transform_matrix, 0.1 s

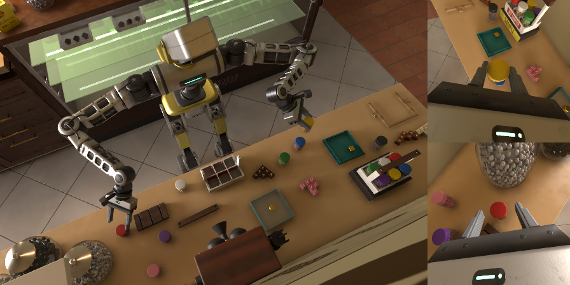R 485 -487 106, 52 -51 -69, -70 -71 0, 68. L 438 368 195, 44 56 -70, 78 -62 -1, 44. Base. Camera 852 -161 1165, -45 13 -89, 39 92 -7
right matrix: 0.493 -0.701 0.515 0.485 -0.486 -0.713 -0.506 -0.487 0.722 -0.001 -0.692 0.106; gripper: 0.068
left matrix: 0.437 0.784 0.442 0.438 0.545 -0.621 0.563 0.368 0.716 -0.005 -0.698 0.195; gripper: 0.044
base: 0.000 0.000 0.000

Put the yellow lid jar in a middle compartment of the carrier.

right matrix: 0.493 -0.701 0.516 0.484 -0.486 -0.713 -0.505 -0.487 0.722 -0.002 -0.692 0.106
left matrix: 0.495 0.708 0.503 0.442 0.492 -0.706 0.510 0.318 0.716 -0.005 -0.698 0.215; gripper: 0.035
